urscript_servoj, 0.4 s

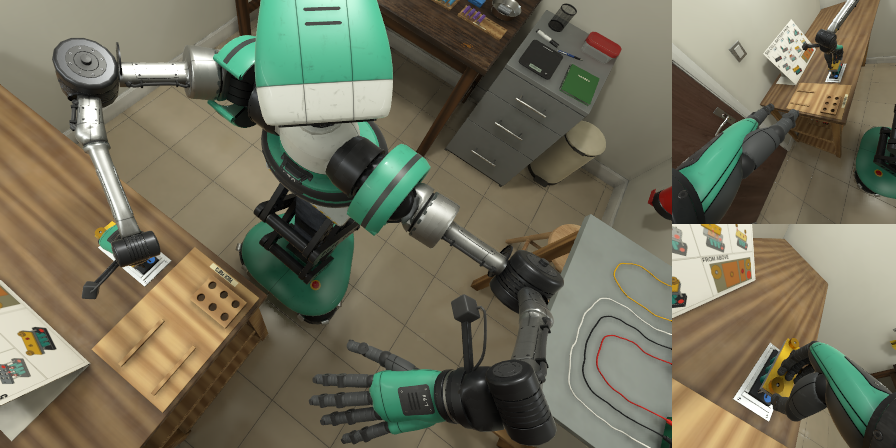R joints 118 30 -120 102 -92 100 -30, 477 -177 960, -1 2 -100, 10 -99 -2, 28, tips 15 26 124, 21 69 126, 4 69 126, -12 69 122, -28 71 109. L joints 51 96 -7 102 125 -98 -12, 342 388 1222, -17 -9 -98, -79 61 8, 49, tips 69 -87 87, 34 -146 93, 6 -157 98, -23 -147 95, -49 -123 82. Torso joints 261. Base. Camera 439 268 1798, -39 -15 -91, -62 77 14
servoj([2.0681, 0.5176, -2.0952, 1.7804, -1.6022, 1.7476, -0.5209]) # right
rq_move(180) # right
set_thumb([0.015, 0.026, 0.124]) # right
set_index([0.021, 0.069, 0.126]) # right
set_middle([0.004, 0.069, 0.126]) # right
set_ring([-0.012, 0.069, 0.122]) # right
set_little([-0.028, 0.071, 0.109]) # right
servoj([0.8975, 1.6753, -0.1237, 1.7716, 2.1743, -1.7186, -0.2166]) # left
rq_move(125) # left
set_thumb([0.069, -0.087, 0.087]) # left
set_index([0.034, -0.146, 0.093]) # left
set_middle([0.006, -0.157, 0.098]) # left
set_ring([-0.023, -0.147, 0.095]) # left
set_little([-0.049, -0.123, 0.082]) # left
set_torso([0.261])
set_base([0.000, 0.000, 0.0000])

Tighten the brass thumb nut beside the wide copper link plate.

servoj([2.1621, 0.7496, -2.1663, 2.1044, -1.9822, 1.4397, -1.0820]) # right
set_middle([0.004, 0.068, 0.126]) # right
set_ring([-0.012, 0.070, 0.122]) # right
servoj([0.8985, 1.6760, -0.1245, 1.7717, 2.1742, -1.7182, -0.2171]) # left
rq_move(124) # left
set_thumb([0.069, -0.088, 0.087]) # left
set_middle([0.005, -0.157, 0.098]) # left
set_ring([-0.023, -0.148, 0.093]) # left
set_little([-0.048, -0.124, 0.083]) # left
set_base([0.000, 0.000, 0.0002])
